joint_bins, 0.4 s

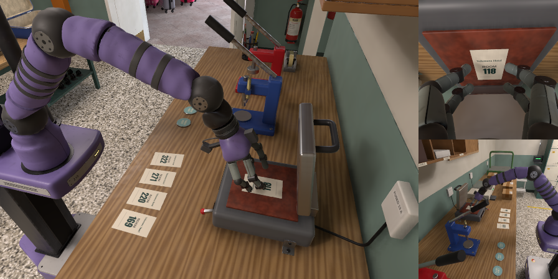R joints 6 37 4 76 -1 36 -93, 760 -34 114, 52 0 -86, 0 100 0, 52, tips 18 -34 147, 18 34 147, -18 33 146, -18 -33 146. Torso joints 502. Camera 757 -497 616, -19 74 -65, 97 25 0

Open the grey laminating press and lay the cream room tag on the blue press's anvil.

128 132 128 131 127 122 128 105 128 128 128 128 128 128 128 128 128 128 128 128 128
